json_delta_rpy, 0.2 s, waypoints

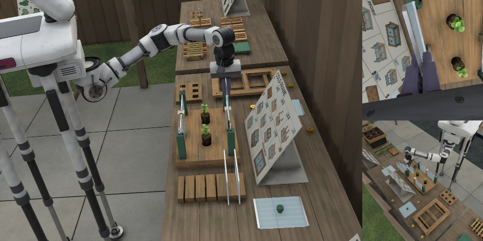R 747 -240 296, 0 -1 -100, -97 26 -1, 3. Base. Camera 363 -1466 1058, 13 82 -56, 97 -23 -11

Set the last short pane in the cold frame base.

{"arm": {"position": {"x": 6.1, "y": 8.8, "z": -23.8}, "rotation": {"roll": 0.0, "pitch": -0.5, "yaw": 0.0}, "grip": 0.00}, "base": {"forward": 0.0, "left": 0.1, "turn_left": 0.0}}
